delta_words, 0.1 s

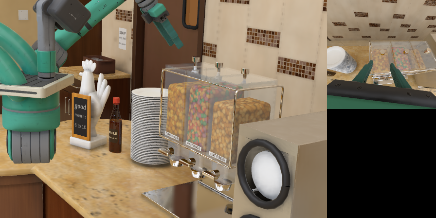R 52 220 1885, 56 79 24, 39 0 -92, 64. Camera 825, 1 24 97, 100 -4 0

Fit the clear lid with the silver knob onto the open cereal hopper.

done
